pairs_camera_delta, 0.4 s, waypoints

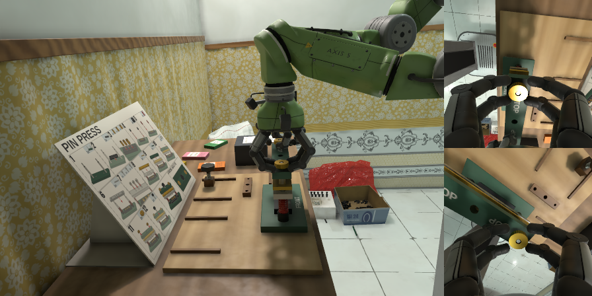R 148 -5 862, 8 95 31, -48 -23 85, 25, tips 19 -19 131, 18 21 131, -18 19 130, -18 -22 131. L 127 46 713, 8 95 30, -99 6 9, 23, tips 18 21 131, 18 -18 131, -18 -18 130, -18 18 130. Base. Camera 420, -9 -95 -31

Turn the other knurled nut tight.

R: position x=+0 y=+0 z=+0 rotation rx=+0.0 ry=+0.1 rz=+0.0 grip=-5 thumb thumb_x=+0 thumb_y=+2 thumb_z=+0 index index_x=+0 index_y=-5 index_z=-1 middle middle_x=+0 middle_y=-3 middle_z=-1 ring ring_x=+0 ring_y=+5 ring_z=-1 | L: position x=+0 y=+0 z=+0 grip=-11 thumb thumb_x=+0 thumb_y=-5 thumb_z=-2 index index_x=+0 index_y=+3 index_z=-2 middle middle_x=+0 middle_y=+2 middle_z=-2 ring ring_x=+0 ring_y=-3 ring_z=-2 | base forward=+0 left=+0 turn_left=+0.0
